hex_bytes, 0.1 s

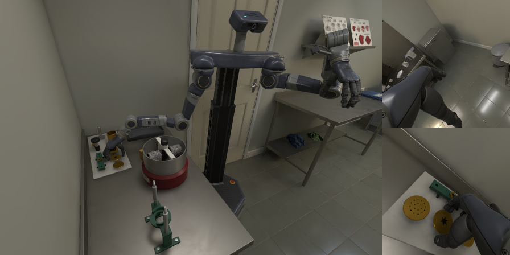R -427 708 863, -2 100 -1, -90 -2 -44, 65, tips 15 7 125, 24 87 126, 6 87 125, -10 40 66, -22 39 59. L 579 236 688, 0 100 0, -12 0 99, 96, tips 15 12 123, 21 -106 124, 4 -106 125, -13 -107 122, -28 -104 102. Base. Camera 734, 2 49 87, 100 -4 0

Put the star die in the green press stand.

8008008008008008005DE7FE8378008007DC8008007CD800800800800800800800800800800800800800000800800800800800800800800800800800800800800800800800800
